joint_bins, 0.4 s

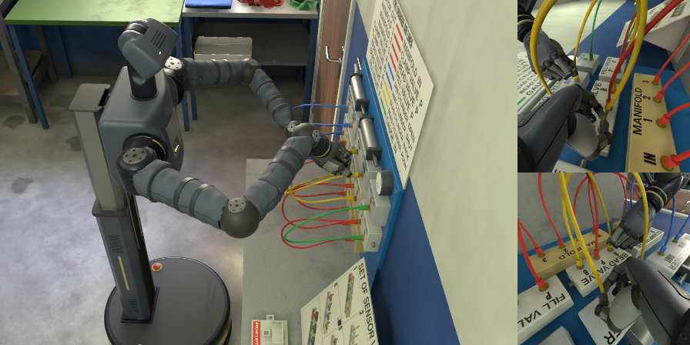R joints 96 37 -87 99 68 -62 -57, 649 -110 1160, 82 -27 -51, -5 85 -53, 0, tips 18 37 106, 19 53 107, 6 44 69, -10 40 61, -21 40 56. L joints 70 39 -91 97 -49 -13 79, 644 13 1046, 82 -29 -49, -1 85 -53, 0, tips 18 -37 106, 19 -55 107, 7 -44 73, -10 -40 65, -21 -39 59. Torso joints 758. Base. Camera 407 -1213 2197, -2 73 -68, 100 4 1

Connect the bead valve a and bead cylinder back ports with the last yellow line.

130 123 123 113 134 135 119 0 128 125 130 128 131 130 128 128 126 128 128 127 128 128 127 117 121 146 110 115 145 134 0 127 132 130 127 124 130 128 128 126 128 128 126 128 128 126 128 128 128 128
